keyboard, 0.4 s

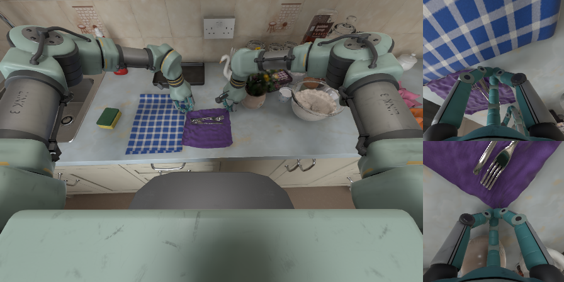R 86 545 486, -7 100 7, -17 -8 98, 0, tips 0 -5 147, 5 3 147, -5 4 148. L -109 542 484, 14 99 3, -18 -1 98, 0, tips 0 5 148, 7 -4 147, -6 -2 149. Base. Head 0 60. Camera 1486, 0 87 50, 100 0 0

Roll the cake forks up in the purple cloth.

R> a4 f1 w1 k1 q1 l1 z10 thumb 0 -32 12 index 33 21 17 middle -34 19 17 L> z57
